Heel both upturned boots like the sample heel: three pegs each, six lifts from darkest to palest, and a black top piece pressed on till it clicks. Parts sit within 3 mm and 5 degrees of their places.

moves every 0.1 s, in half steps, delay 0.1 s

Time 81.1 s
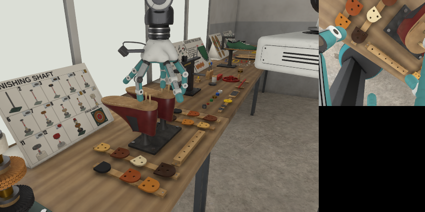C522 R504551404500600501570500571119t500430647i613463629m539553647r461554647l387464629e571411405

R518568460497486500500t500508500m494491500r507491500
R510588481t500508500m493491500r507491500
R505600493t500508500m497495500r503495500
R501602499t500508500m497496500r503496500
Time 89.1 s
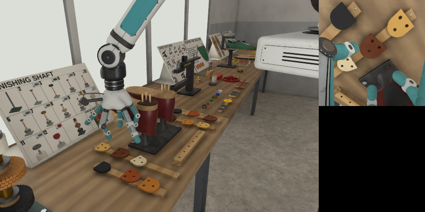C522 R468592418501600501556499583074t500455647i613463629m527536646r474536647l388463630e538452413

R504568502
R503544500
R503520500
hold
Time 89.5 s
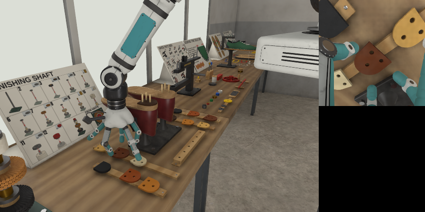C522 R468606419501600500556499583074t500455647i613463629m527536646r474536647l388463630e534464413

hold
hold
R503516497t500502500m499499500r501498500
R503532497t500506500m497496500r503496500
R501524499t500509500m495494500r505493500
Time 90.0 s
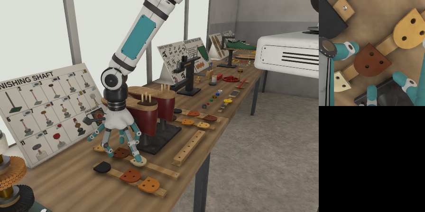C522 R468607419500600500556500583074t500455647i613463629m526536646r474536647l388463630e534466413

R500504500t500510500m494492500r506491500
Rt500511500m493491500r507491500
Rt500502499m497496500r501498499
R503498500t500505497i499500501m499498498r502497498
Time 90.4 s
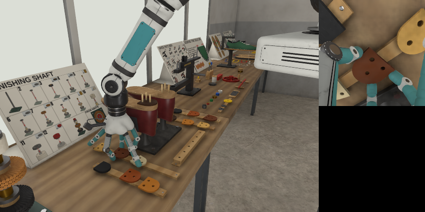C522 R468611419500600500556500583057t500464648i613463629m522530647r479530648l388463630e533469413

R503496500t500508496i496501503m497496497r503495497l502501502
R503476500t500511496i493502506m496494497r505493497l506502505
R503452500i494502505l508503507
R503424500499502501500t500509497i494502505l507502506
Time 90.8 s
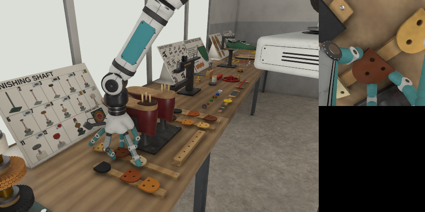C522 R468609419500600500556500583056t500465646i609464632m522530646r479529647l391464633e534467413

R503404500500504500500i494502505l504501503
R503392500500504500500i494502505l503501502
R504390499500504500500i494502504
R503390500500504500500i496502503l502501502
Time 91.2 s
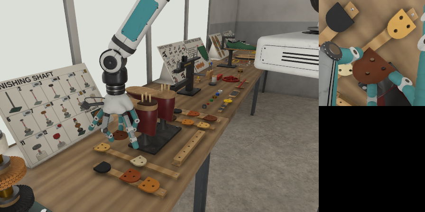C522 R468590419499600500557500582056t500465646i602466638m522530646r479529646l399467639e538452413

R503392500500504497500l503501502
R511394506500506497500i497501501l502501501
R523400514500506500500i499500501
R551426532500506500500i498500501l497499498
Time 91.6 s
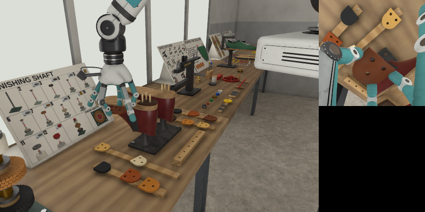C522 R469566419500600500560500580056t500465646i598468641m522530646r479529646l404469642e546436412

R574458549499506499500i498501501
R584488554499504499500i501500499
R581504554500504500500
R564510542501504499500
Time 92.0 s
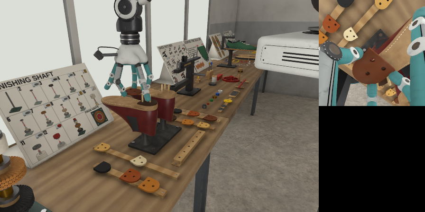C522 R483556428499600500563501577056t500465646i593470645m522530646r479529646l403469642e557424416

R545506526
R525502513
hold
hold
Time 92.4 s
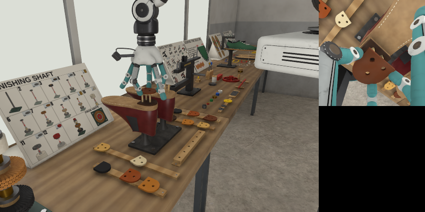C522 R493558434500600500565500576056t500465646i595469643m522530646r479529646l403468642e561420419

hold
R503498500
R503500500
R503504500500502500500
R503510500503504500500
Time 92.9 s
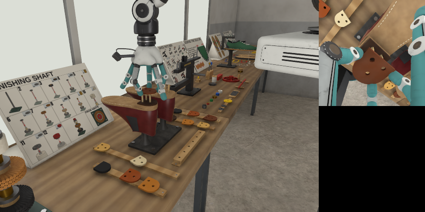C522 R493558435500600500565500576056t500465646i595469643m522530646r479529646l403468642e561420419

R503512500
R503512500
R503520500
R504528499
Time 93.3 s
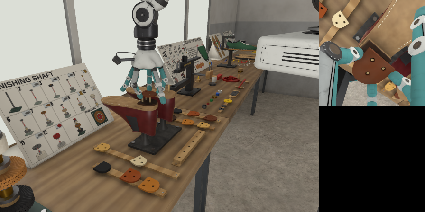C522 R493562435500600501566499575056t500465646i595469643m522530646r479529646l403468642e559422419

R503524500
R503516500m497493498r503493498
hold
R504500499
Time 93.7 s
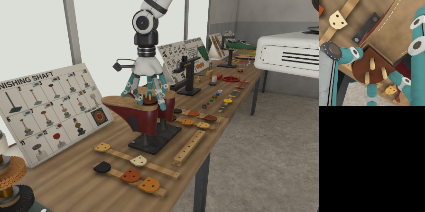C522 R493567435500600501566499575056t500465646i595469643m522530646r479529646l403468642e556425420

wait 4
Rt500504499i503499498m498496499r502497499l499500499
R503500500t500499500i501500500m500499500r500499500l499500500
Rm500501500r500501500
Rm501501500r499501500
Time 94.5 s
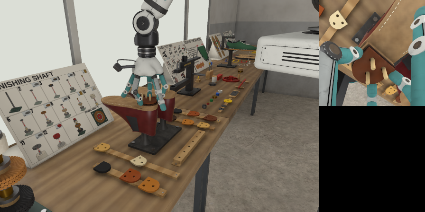C522 R493567435500600501566499575057t500464647i595469644m522530646r479529646l404469643e556425420

Rt500500499m501501500r499501500
R501496499t500499500m501501500r499501500
R503476500499500501500t500494500i504499497m503504500r497504500l497499498
R502454496t500494500i510497493m503505500r496505500l491497493
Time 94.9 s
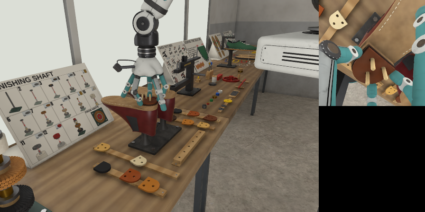C522 R493567435500600501566499575061t500463646i595469643m523531647r478531647l402468641e556425420

R497442476i513496490m502503500r497504500l490497493
R490446450i512496491l491497493
R484468423499498499500i508497493l493497494
R479492405i505498495l495498495
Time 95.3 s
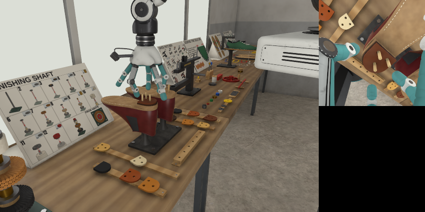C522 R491556429499600501566500575071t500457646i607466634m526535647r474535647l393465634e561419416

R477502397
R479504395i502499498l498499498
R480504397499498501500
R480512400l496499496
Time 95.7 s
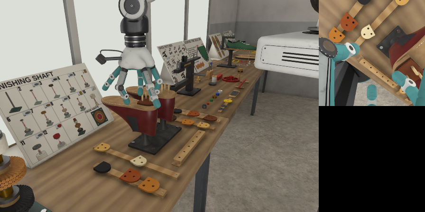C522 R486556407500600501565499576072t500457646i612464630m526535647r474536647l390464632e558421406

R482540417l498500498
R488570438
R495592467l498499498
R499600490499498501500l497499497
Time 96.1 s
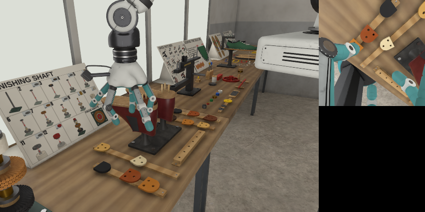C522 R481565389500600501565499576072t500457646i613463629m526535647r474536647l389464631e552429398

R503604500
R503604503
R504602502
R503594500
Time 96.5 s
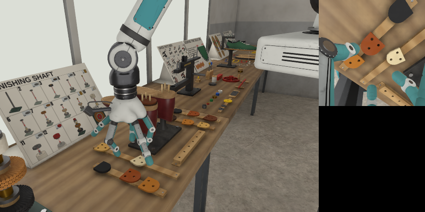C522 R481588388500600500564500577072t500457646i613463629m526535647r474536647l388464630e542444396

R503574500
R503548500
R503522500
hold
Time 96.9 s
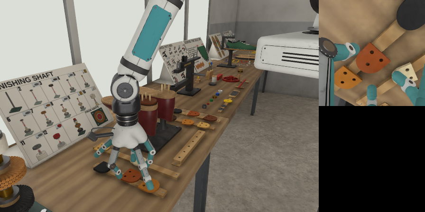C522 R481605388500600500564500577072t500457646i613463629m526535647r474536647l388464630e537457395

hold
hold
R503516500t500503500m498497500r502497500l499499499
R503532500t500507500m496494500r504494500
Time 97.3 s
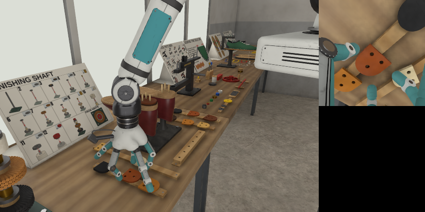C522 R481606388500600500564500577071t500457646i613463629m526535647r474536647l388464630e537457395

R503524500t500509500m494492500r506492500
R503506500t500510500m494491500r507491500l499500499
Rt500511500m493491500r507491500
R503498500t500501499m499498499r501499499
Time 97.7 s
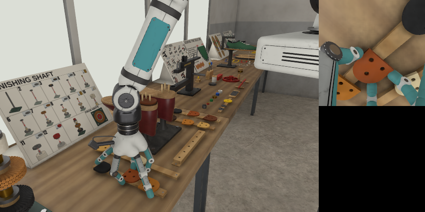C522 R481611388500600500564500577054t500465647i613463629m521529647r480528647l388463630e535461395

Rt500504497i498501502m498496497r502497497l500501500
R501496501t500508496i494502505m496494496r504494496l503501502
R501478499t500510496i494502505m495493497l506502505
R503454500i494502505l506502505
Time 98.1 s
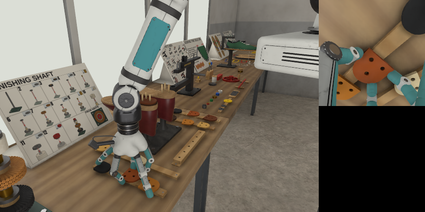C522 R481610388500600500564500577053t500465646i609465632m520528646r480528646l393465635e535461395

R503428500i494502505l504501503
R503408500i494502505
R501398499i494502504l502500501
R503396500i494502504m496493497
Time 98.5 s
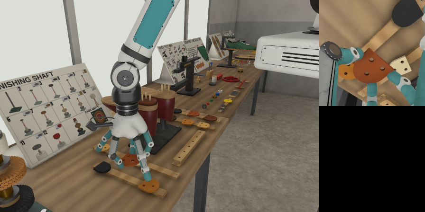C522 R481594388499600500564500577053t500466646i602467638m520528646r480528646l400468640e539450395

R503394500i493502504
R501394501i493502504r503494498
R503396506i494502504l497499498
R506400516i495502503
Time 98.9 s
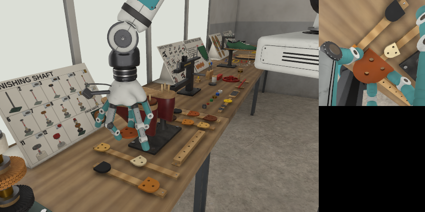C522 R481571388499600500564501577053t500466646i594469643m520528646r480528646l404468642e548434397

R513418542
R520442570500502500500i499500500m497493498
R522472590
R525494599i499500500
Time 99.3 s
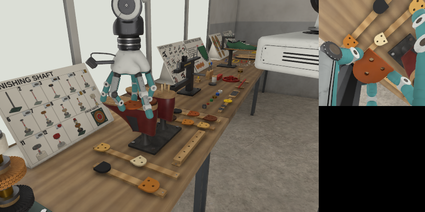C522 R484555399499600500565501576053t500466646i591471645m520528646r480527646l403468642e557422402

R526506600
R525506599501500499500
R525508596
R525508591
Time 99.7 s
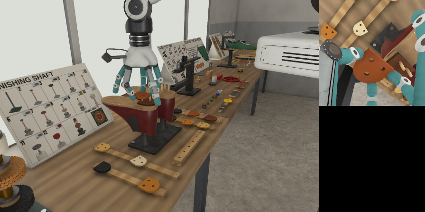C522 R489557421500600500565501576053t500466646i590471645m520528646r480528646l403468642e559420412

R522506569
R515502546
R509500522
R504498507
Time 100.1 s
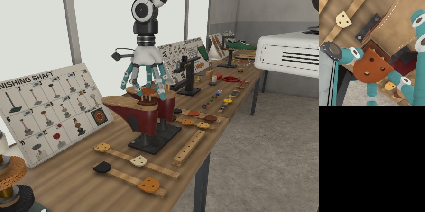C522 R492558435500600500565500576053t500466646i590471645m520528646r480528646l403468642e560420419

hold
hold
R504504499501502501500
R504514499501504501500
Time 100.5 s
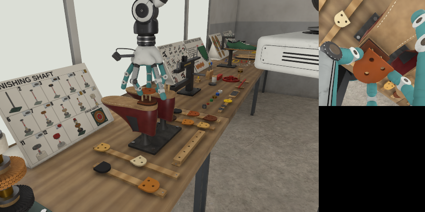C522 R492558435500600500565500576053t500466646i590471645m520528646r480528646l403468642e560420420

R504520499501504501500
R501522499
R503522500
R503520500
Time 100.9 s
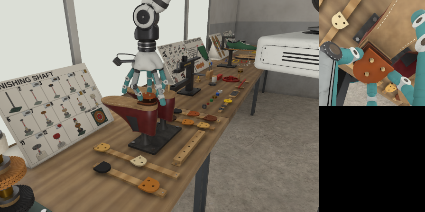C522 R493563435499600501567500575053t500466646i590471645m520528646r480528646l403468642e559422420

R503512500
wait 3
Rt500507498m497494498r502496499
R503500500t500502499m499498499r501499499l499500500
Rt500499500m500501500r500501500
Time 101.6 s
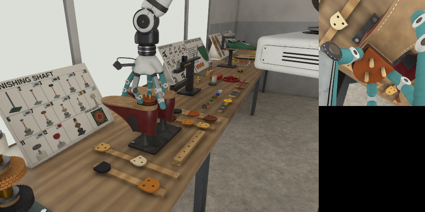C522 R493566435499600501566500575053t500465646i590471645m520528646r480528646l403468642e557424420

hold
Rm501501500r499501500
R503496500t500499500l501500501
R503478500t500497500m502502500r498502500l500500501
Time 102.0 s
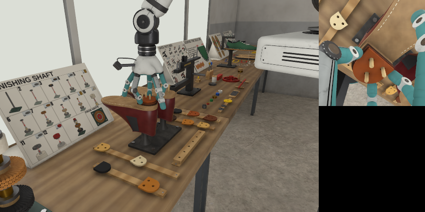C522 R493566435499600501567500575056t500464646i590471645m521530647r479529646l402468641e557424420

R503456494t500494500i508498496m503504500r496505500l495498497
R506448473499500499500i513496492l493498495
R507452445i513496492l489497491
R507472418i513496491l490497492
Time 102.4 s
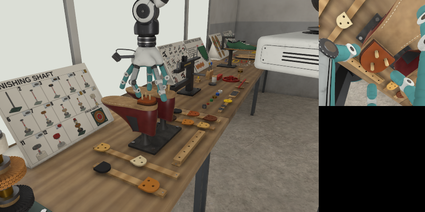C522 R493557431500600500567500575067t500458646i598468640m524533647r476533646l397466638e561420418

R507492403500502500500i510497493l493498494
R508502398i508497493l493498494
R510502397l496499496
R510500397497502500500i502499498l498499498
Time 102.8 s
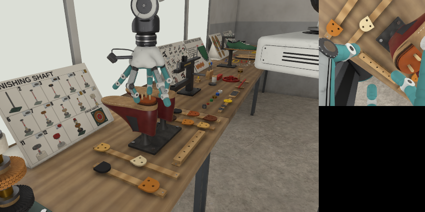C522 R494556410500600501567499574068t500458646i610464631m524534647r475534646l389464631e563417409

R510502397i502499498l498499498
R508508398i504499496
R507518403500502500500l499500499
R507546424
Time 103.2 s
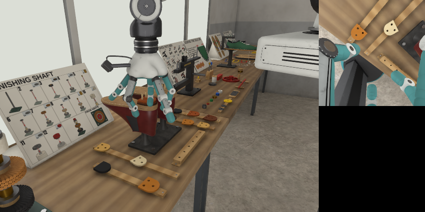C522 R495557387500600500568500573068t500458646i610464632m524534647r475534646l387463629e562418399

R507574448i504499496
R504592475
R502600493
R501602501
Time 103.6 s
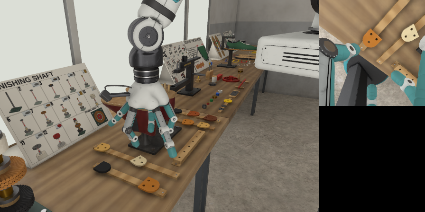C522 R495575377501600501569499573068t500458646i611464631m524534647r475534646l388464630e555427391

R503600503
R503598500
R503592500
R503570500
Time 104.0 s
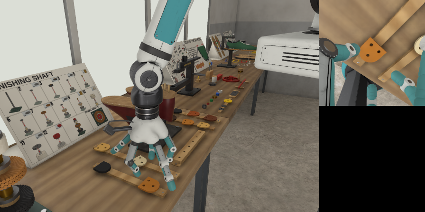C522 R495597377501600501569499573068t500458646i611464631m524534647r475534646l388464630e544443388

R504544502
R501520501
R503506500499500501500
R503498500
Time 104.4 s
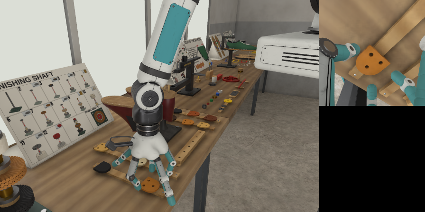C522 R495606378500600500569500573068t500458646i611464631m524534647r475534646l388464630e540452388

hold
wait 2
R500498500
hold
hold
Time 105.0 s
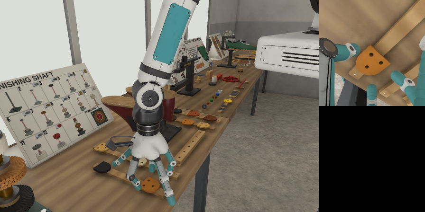C522 R495606378500600500569500573068t500458646i611464631m524534647r475534646l388464630e540452388

hold
R503518500t500503500i502499498m498497500r501498500
R503534500t500507500m496494500r503495500
R503524500t500509500m494492500r505493500
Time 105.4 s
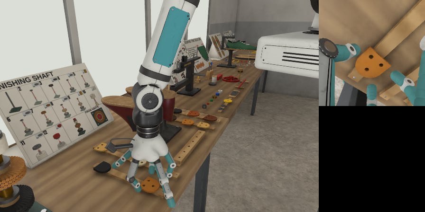C522 R495609378500600500569500573065t500459646i611464631m524532647r476533646l388464630e539453388

R503506500t500510500m493491500r507491500
Rt500511500m493491500r507491500
Rt500501499m499498499r501498500
Rt500504497i500500499m498496497r501499498l501500501
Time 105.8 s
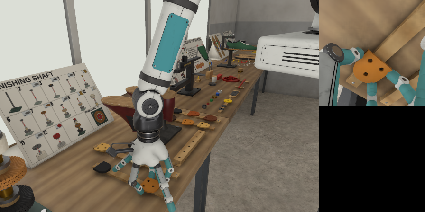C522 R495611378500600500569500573051t500466648i612464630m519527648r480527648l388464630e538456387

R503496500t500508496i498501502m496493496r503496497l505501504
R501474501t500511496i495502505m495492496r504495497l506502505
R501448501i494502505l506502505
R503422500t500509497i494502505l506502505
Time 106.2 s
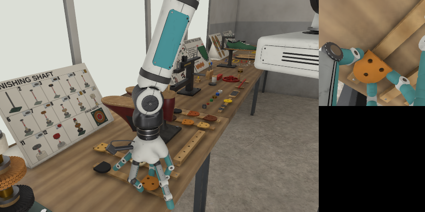C522 R495607378500600500569500573050t500467646i607465634m519527647r480527646l392465634e539454388

R501400499500498500500i494502504r503495498l506502505
R501388499i496501503l506502504
R503386500i497501502l506502504
R503388500i496501503l506502504
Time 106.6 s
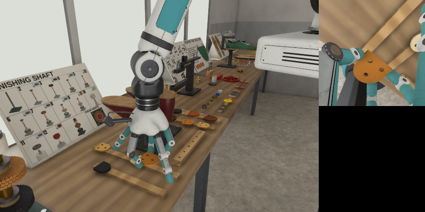C522 R495586378499600500568501573050t500467647i601467639m519526647r480527646l400467639e547438389

R503388503501498499500i498501501l506502504
R500392518
R499402538500498500500
R496432568
